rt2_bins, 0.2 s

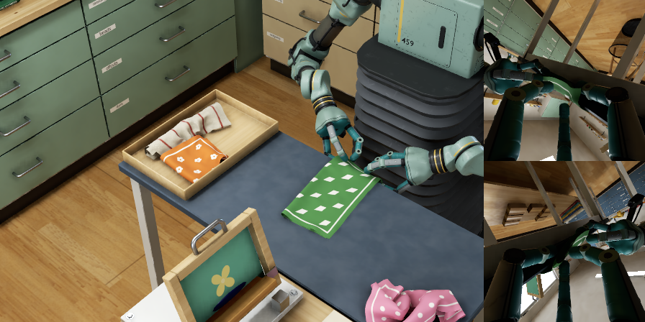R 360 -32 -1, 46 80 -38, -27 53 80, 20, tips 0 -21 143, 14 8 141, -14 8 141. L 361 50 -1, 47 -80 -38, 27 54 -80, 40, tips 0 29 146, 24 -14 146, -24 -14 146. Base. Camera 1591 826 1324, -53 -53 -66, -68 73 -5

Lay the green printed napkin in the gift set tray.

0 128 128 129 128 128 128 213 128 136 125 118 123 124 137 123 124 128 129 129 128 128 128 208 128 130 129 131 126 129 125 126 129 128 128 128
